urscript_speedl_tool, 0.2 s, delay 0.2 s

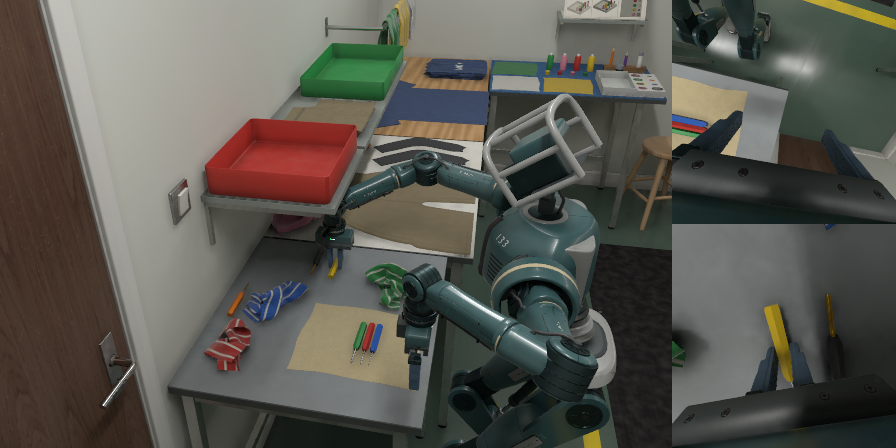R -29 1080 1586, 0 100 0, -97 0 25, 18. L 148 914 967, 0 100 0, -22 0 -97, 110. Base. Camera 1095, -1 51 86, 100 3 0

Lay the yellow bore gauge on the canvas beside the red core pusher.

speedl(in_tool([0.109, -0.052, -0.065, 0.00, 0.00, 0.00]), a=5) # right
rq_move(222) # right
speedl(in_tool([0.000, 0.000, 0.000, 0.00, 0.00, 0.00]), a=5) # left
rq_move(0) # left
set_base([0.000, 0.000, 0.00])
